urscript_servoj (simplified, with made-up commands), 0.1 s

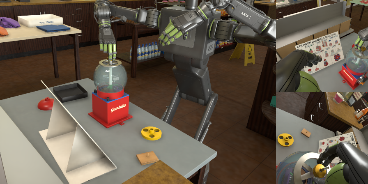R joints 107 67 -100 116 102 -55 -7, 434 -201 341, 0 0 -100, 58 81 1, 30, tips 16 24 124, 24 69 126, 5 69 125, -10 42 58, -22 41 52. L joints 100 60 -69 113 109 -69 43, 415 126 490, -22 -46 -86, -90 43 0, 96, tips 15 12 123, 21 -106 124, 4 -106 125, -13 -107 122, -28 -104 102. Torso joints 424. Base. Camera 1319 616 722, -73 -53 -43, -60 80 5
right: servoj([1.8658, 1.1685, -1.7375, 2.0325, 1.7867, -0.9655, -0.1135])
right: rq_move(175)
right: set_thumb([0.016, 0.024, 0.124])
right: set_index([0.024, 0.069, 0.126])
right: set_middle([0.005, 0.069, 0.125])
right: set_ring([-0.010, 0.042, 0.058])
right: set_little([-0.022, 0.041, 0.052])
left: servoj([1.7521, 1.0469, -1.2021, 1.9688, 1.9012, -1.2000, 0.7502])
left: rq_move(0)
left: set_thumb([0.015, 0.012, 0.123])
left: set_index([0.021, -0.106, 0.124])
left: set_middle([0.004, -0.106, 0.125])
left: set_ring([-0.013, -0.107, 0.122])
left: set_little([-0.028, -0.104, 0.102])
set_torso([0.424])
set_base([0.000, 0.000, 0.0000])

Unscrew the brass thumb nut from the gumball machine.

right: servoj([1.9312, 1.1672, -1.7995, 2.1639, 1.4724, -0.9865, 0.4709])
right: rq_move(174)
right: set_thumb([0.015, 0.024, 0.124])
right: set_index([0.024, 0.070, 0.126])
right: set_middle([0.006, 0.069, 0.125])
right: set_ring([-0.010, 0.041, 0.064])
right: set_little([-0.022, 0.040, 0.055])
left: servoj([1.7463, 1.0481, -1.2052, 1.9703, 1.8970, -1.1947, 0.7474])
set_torso([0.426])
set_base([0.000, 0.000, -0.0003])
